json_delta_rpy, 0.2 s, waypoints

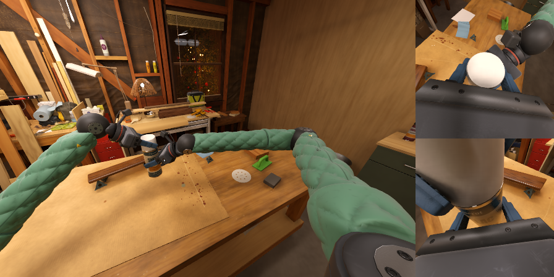R 737 -41 1126, 47 74 -49, 84 -54 0, 65. L 736 -58 1221, 17 -79 -59, -98 -21 0, 63. Camera 147 -43 1532, 78 -39 -48, -45 -89 0

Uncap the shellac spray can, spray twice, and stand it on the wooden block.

{"right": {"position": {"x": -0.5, "y": 0.1, "z": 1.3}, "rotation": {"roll": 0.0, "pitch": -0.1, "yaw": 0.0}, "grip": 0.50}, "left": {"position": {"x": -0.4, "y": -0.2, "z": -0.1}, "grip": 0.49}}
